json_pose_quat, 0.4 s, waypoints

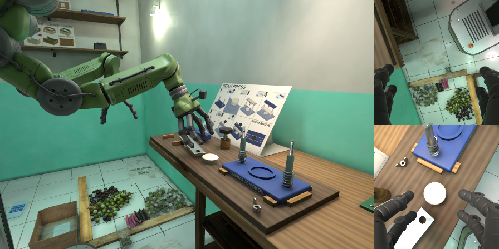R 461 -387 107, 24 -41 -88, -95 -29 -13, 68, tips 18 -42 147, 18 42 147, -18 42 147, -18 -42 147. L 383 59 114, 3 -16 -99, -85 52 -11, 126, tips 18 74 147, 18 -74 147, -18 -74 147, -18 74 147. Base. Camera -7 -824 304, 66 71 -23, 73 -68 0
{"right": {"position": [0.461, -0.387, 0.107], "rotation": [0.091, 0.772, -0.587, 0.227], "gripper": 0.068, "thumb": [0.018, -0.042, 0.147], "index": [0.018, 0.042, 0.147], "middle": [-0.018, 0.042, 0.147], "ring": [-0.018, -0.042, 0.147]}, "left": {"position": [0.383, 0.059, 0.114], "rotation": [0.023, 0.486, -0.870, 0.077], "gripper": 0.126, "thumb": [0.018, 0.074, 0.147], "index": [0.018, -0.074, 0.147], "middle": [-0.018, -0.074, 0.147], "ring": [-0.018, 0.074, 0.147]}, "base": [0.000, 0.000, 0.000]}

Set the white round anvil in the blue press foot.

{"right": {"position": [0.470, -0.392, 0.107], "rotation": [0.129, 0.838, -0.479, 0.228], "index": [0.018, 0.041, 0.147], "middle": [-0.018, 0.041, 0.147], "ring": [-0.018, -0.041, 0.147]}}
